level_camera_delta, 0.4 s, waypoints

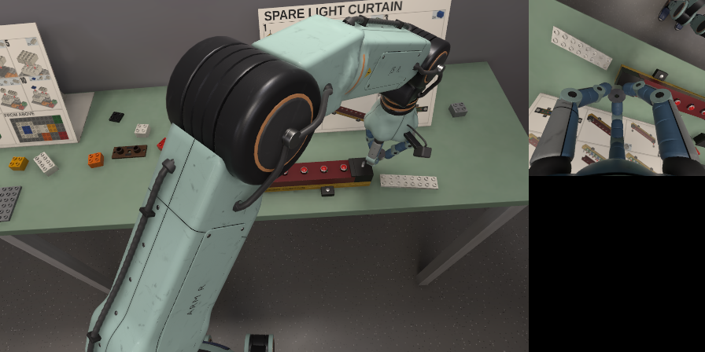R 199 613 426, 1 100 0, -99 1 12, 20, tips 0 -17 146, 15 10 146, -16 10 146. Base. Camera 722, -6 85 53, 100 7 0

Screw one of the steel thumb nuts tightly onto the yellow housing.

R476521505500494501485t500515493i484488490m517488490 B500500500
